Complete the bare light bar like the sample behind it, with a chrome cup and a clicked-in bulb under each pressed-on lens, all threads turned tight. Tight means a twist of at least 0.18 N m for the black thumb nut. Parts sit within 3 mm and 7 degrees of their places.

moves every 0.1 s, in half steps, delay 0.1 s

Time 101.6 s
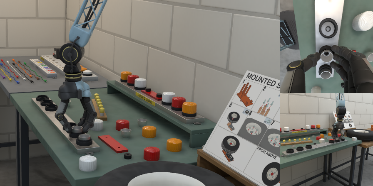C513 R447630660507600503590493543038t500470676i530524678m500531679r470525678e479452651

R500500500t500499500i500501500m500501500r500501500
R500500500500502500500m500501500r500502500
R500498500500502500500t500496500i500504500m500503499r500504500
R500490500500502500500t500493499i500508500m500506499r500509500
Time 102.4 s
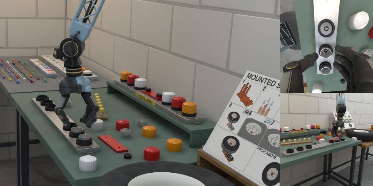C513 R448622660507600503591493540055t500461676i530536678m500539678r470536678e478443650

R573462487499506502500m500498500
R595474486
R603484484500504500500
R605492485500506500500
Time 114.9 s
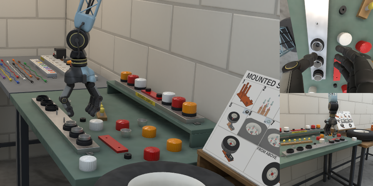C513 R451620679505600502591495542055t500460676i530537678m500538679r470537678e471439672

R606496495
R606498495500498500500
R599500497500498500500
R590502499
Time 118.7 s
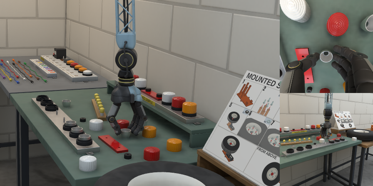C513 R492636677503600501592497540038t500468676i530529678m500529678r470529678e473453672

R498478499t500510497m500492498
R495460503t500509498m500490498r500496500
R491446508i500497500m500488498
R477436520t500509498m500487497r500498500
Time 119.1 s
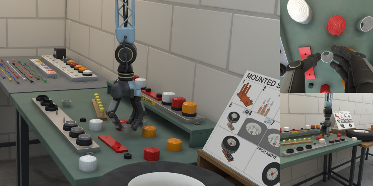C513 R492630678503600501592496539036t500472675i530524677m500531679r470524677e472448672

R460432534m500486497r500498500
R441442547500498500500i500498500
R428458557
R422476562t500507498i500500499m500489497
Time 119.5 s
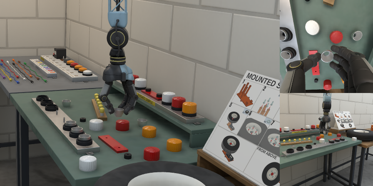C513 R479616688504600502591496540036t500472675i530521677m500531679r470522677e465432680

R421488565t500505499i500501500m500489498r500501500
R418496567t500504500i500502501m500490498
R416498566499498502500t500503500i500502501r500502501
R417500564
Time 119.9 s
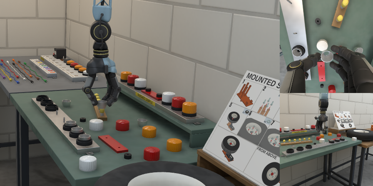C513 R461614702503600501591497541037t500471676i530523677m500530679r470523677e456430695

R419500565500498500500t500504499i500502500m500492498r500502501
R416502566t500503499r500502500e451502564
R416500566t500502499i500502500m500493498e447502563
R419500565r500502500e440502565
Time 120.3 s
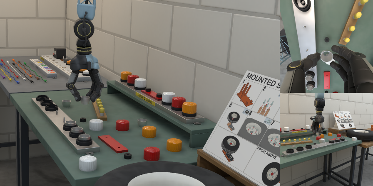C513 R443614716503600501591497542037t500470676i530525677m500530679r470525678e445430709

R419500565500498500500t500504499m500492498r500501500e433502567
R416500566t500507498i500499500m500491498r500499500e429502566
R417500564t500511497i500497499m500490497r500496499e426502563
R424502562500498500500t500512496i500496499m500489497e423502560
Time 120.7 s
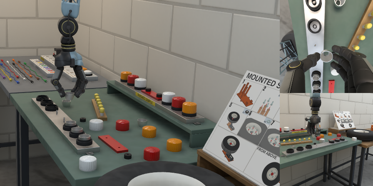C513 R427614728503600501591497542037t500470676i530525677m500529679r470526678e434430720

R430504558t500511497e424504554
R438504550t500509498i500499500m500489498
R450506541t500507498m500490497
R464514527t500506498i500501500r500501500
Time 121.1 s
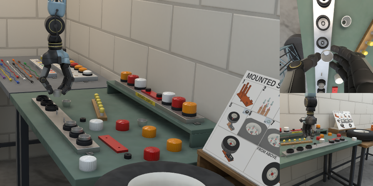C513 R413615740503600501590497543036t500472676i530522677m500531679r470522677e417431732

R481520515t500504499i500502500m500490497r500502500
R493520508t500503500i500502501m500491498r500502501
R499518502t500504499m500490498
Rt500506498i500499500m500488497r500499500
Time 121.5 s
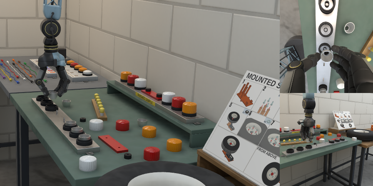C513 R408620743503600501590497543037t500470676i530524677m500530679r470524677e411435736

Ri500499500m500489498r500499500
Rm500491498
Rt500505499i500501500r500501500
Rm500491498
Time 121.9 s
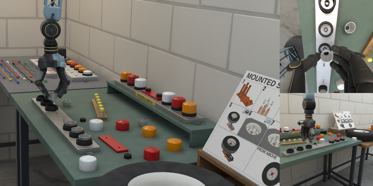C513 R409620743503600501590497543036t500471676i530523677m500530679r470524677e412436736

Rt500504499m500492498
hold
Rm500490498
R498502499t500506499
R497508497i500499500r500499500
R495516494501500498500
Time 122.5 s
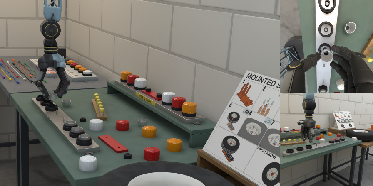C513 R408620743503600501590497543036t500470676i530524677m500530679r470525677e412436736

R495526494503500497500m500491498
R495534494503500497500t500505499i500501500m500492498r500501500
R497534495t500503499
R499528497i500502500m500493498r500502500
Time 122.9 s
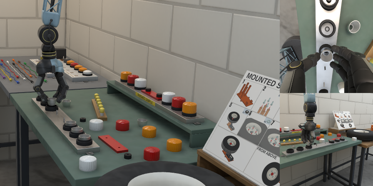C513 R407627742505600502590494543036t500470676i530524677m500530679r470524677e416442735

R500518500t500502499
R500510500t500503499
R500504500t500506498i500499500m500491498r500499500
Rt500510497i500497499m500490497r500497499
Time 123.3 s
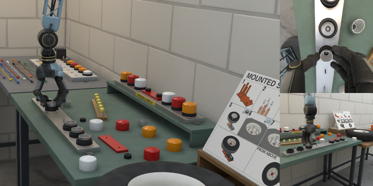C513 R407630742505600502590494543037t500469676i530525677m500529679r470526677e417446736

Rt500512497i500496499m500489497r500496499
hold
Rt500508498i500499500m500491498r500499500
Rt500502499i500501500m500496499r500501500
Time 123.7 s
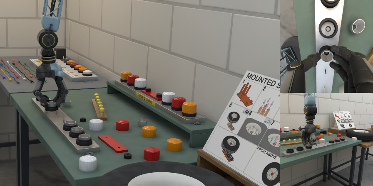C513 R407630742505600502590494543036t500472676i530522677m500530679r470522677e417446736

R500500500500502500500t500498500i500502500m500499500r500502500
Ri500503500m500499500r500503500
R500500500500504500500t500498500m500500499
Ri500503500m500501499r500503500
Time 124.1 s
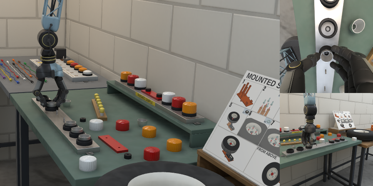C513 R407630742505600502591494541039t500469676i530524677m500531679r470525677e417446736

R500498500500502500500t500496500i500504501m500503500r500504501
R501490498t500492500i500509501m500507500r500508501
R503478499t500492500i500511501r500510501
R507464498500494500500r500509501
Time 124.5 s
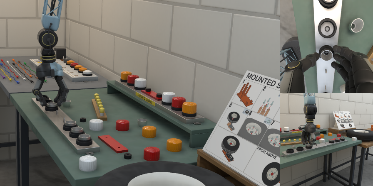C513 R408628742505600502591494540050t500463676i530532678m500537679r470531677e417444735

R516458495500488500500
R539464489500478500500i500503500m500500499
R558478481498468499500
R572486478497464501500
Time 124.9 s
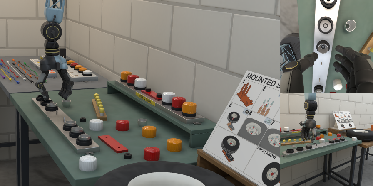C513 R413621740505600503585494552054t500460676i530537678m500538678r470537678e418438733

R576490478499462502500
R578494478500462500500
R579498476500462500500
R576498478500462500500
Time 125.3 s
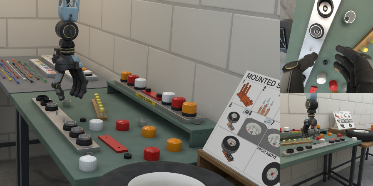C513 R430619735504600504567495574054t500460676i530537678m500538678r470537678e427435727

R576498480500464500500
R576500478498464499500
R579500476498464499500
R576500478500462500500
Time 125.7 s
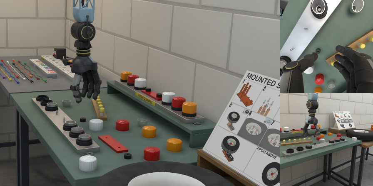C513 R447619731503600504543495590054t500460676i530537678m500538678r470537678e437435719

R576500478500462500500
R576500478500462500500
R576500480500464500500
R576500480500464500500
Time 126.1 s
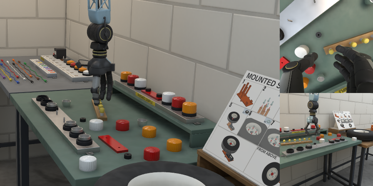C513 R466619726501600504512495599054t500460676i530537678m500538678r470537678e450437706

R576500478497462501500
R577500476497462501500
R576500478500464500500e539516449
R576500478500464500500
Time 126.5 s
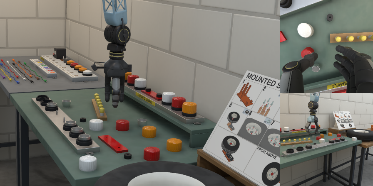C513 R480619722499600503486497599054t500460676i530537678m500538678r470537678e457439698

R576500478500464500500
R574502479500464500500
R567502481500466500500
R562502482500474500500
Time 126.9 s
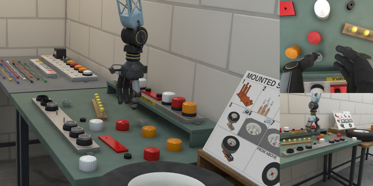C513 R497620717498600503460497591054t500460676i530537678m500538678r470537678e465443686

R555504486500482500500
R543512488500490500500
R531516493
R516520495501500498500
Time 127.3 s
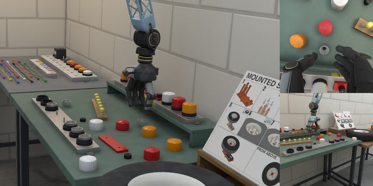C513 R509622714497600502449497586054t500460676i530537678m500538678r470537678e471450677

R505518497
hold
hold
hold
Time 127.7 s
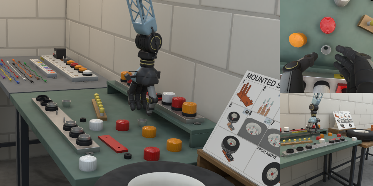C513 R509624714498600503449497586054t500460676i530537678m500538678r470537678e471452677

hold
hold
R498510499
R496520499
R494534498
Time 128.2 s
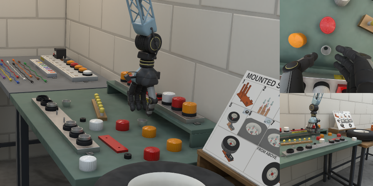C513 R509626714498600503449497586054t500460676i530537678m500538678r470537678e471454677

R496540499
R499540497
R499532497
R500522500
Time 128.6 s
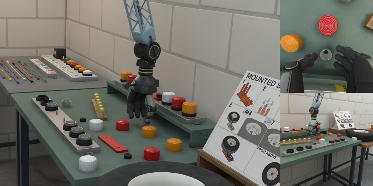C513 R508634713498600503449497586054t500460676i530537678m500538678r470537678e471460677

R500514500
hold
R500500500
hold
hold
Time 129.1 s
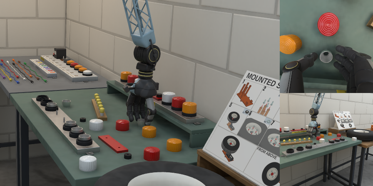C513 R508636714498600503449497586054t500460676i530537678m500538678r470537678e471464677

Rt500504500i500497500m500497500r500496500
R500500500500502500500t500507500i500494500m500494500r500493500
Rt500510500i500490500m500490500r500490500
R500500500500504500500t500505500i500495500m500495500r500495500
Rt500505500i500496500m500496500r500495500
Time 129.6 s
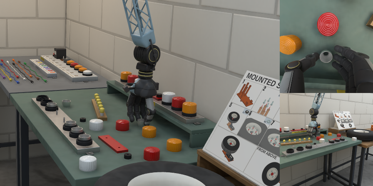C513 R508636714498600503451497587039t500468676i530530678m500530678r470529678e471464678

R500500500500502500500t500501500i500501500m500501500r500499500
R500500500500502500500t500505499i500499500m500498500r500498500
R500498500500504500500t500509497i500497499m500495499r500496499
R498488499t500511497i500495499m500494499r500495499
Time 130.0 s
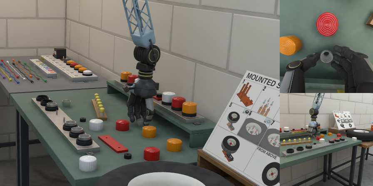C513 R508636714498600503452497588038t500469676i530529678m500531678r470527678e471464678

R498476499500504500500m500493498r500496498
R495458503500512500500t500509498i500496500m500490498r500496499
R487444507500520500500i500496499m500488497r500497499
R470434516500528500500i500497500
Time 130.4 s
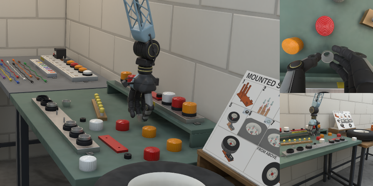C513 R508630714499600503458497591035t500473675i530524677m500532678r470522676e471458678

R449432522500534500500r500498500
R429444532500536500500t500507498r500499500
R417460539499538502500t500506498m500490498
R410476541499538502500t500504499i500501500m500491498r500501500
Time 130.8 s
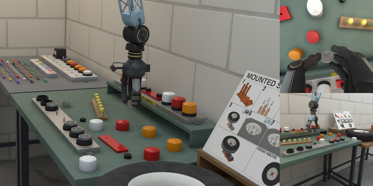C513 R495617719500600504483496598035t500473675i530522677m500532678r470520676e465442686

R407488544499538502500t500503500r500502501
R405496544500538500500i500502501m500492499
R407498544500538500500t500503500m500491499
R407500542499536502500t500503499m500493498
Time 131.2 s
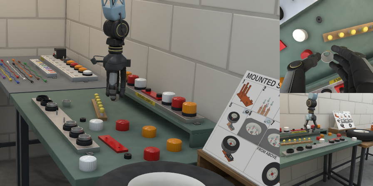C513 R475614729501600504513496599036t500472676i530523677m500531678r470522677e453435701

R405500542499536502500t500502499i500502500m500494498r500502500
R405500544500538500500t500502499
R405500544498538499500t500501499i500502500m500495499
R405500544500538500500t500503499i500501500m500494499
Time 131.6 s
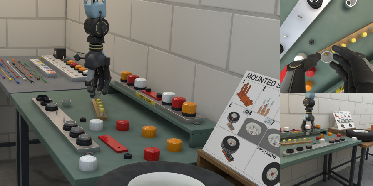C513 R454614738501600504540496591036t500471676i530525677m500530678r470523677e439432716

R407500544500538500500t500506499i500499500m500493499r500499500
R407498544499536502500t500510497i500497499m500491498r500497499
R405498544500536500500t500512497i500496499m500490498r500496499
R405500544500538500500t500509497
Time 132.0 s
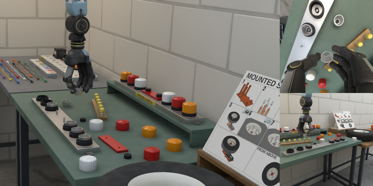C513 R433614747502600503565497576035t500472676i530524677m500530678r470522677e422431729

R405500544500538500500t500507498i500499500m500491498r500499500
R410502541500536500500t500504499i500501501m500492498r500501501
R417502539500532500500t500502500i500502501m500493498r500502501
R425504533500526500500t500501500i500503501r500503501
